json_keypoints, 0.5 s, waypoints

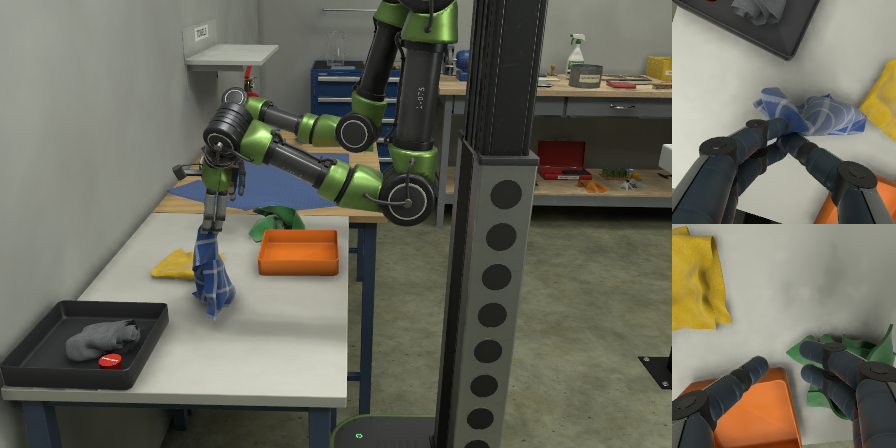R 501 -283 147, 1 0 -100, -9 -100 0, 26, tips 0 -22 145, 12 21 147, -12 21 147. L 480 138 216, 17 0 -99, 31 -95 5, 0, tips 0 6 146, 12 -5 148, -12 -4 147. Base. Camera 221 1305 686, 0 -93 -37, -100 -1 1
{"right": {"points": [500.3, -283.2, 266.6, 503.1, -259.6, 146.7, 498.9, -305.8, 146.5], "thumb": [0.0, -22.1, 145.5], "index": [11.5, 21.2, 146.5], "middle": [-11.5, 21.5, 147.0]}, "left": {"points": [459.6, 137.5, 334.0, 483.4, 128.5, 216.2, 477.1, 147.4, 215.2], "thumb": [0.0, 6.3, 145.7], "index": [11.5, -4.9, 147.9], "middle": [-11.5, -3.6, 147.1]}, "base": [0.0, 0.0, 0.000]}

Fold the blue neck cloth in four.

{"right": {"points": [500.1, -283.5, 266.5, 503.1, -259.9, 146.7, 498.8, -306.0, 146.4], "thumb": [0.0, -22.9, 145.4], "index": [11.5, 21.8, 147.0], "middle": [-11.5, 21.4, 147.1]}, "left": {"points": [488.9, 135.9, 330.7, 520.9, 126.5, 215.0, 515.8, 145.8, 213.7], "thumb": [0.0, -16.2, 133.1], "index": [11.5, 15.7, 137.2], "middle": [-11.5, 14.2, 137.6]}, "base": [-0.1, 0.0, 0.000]}
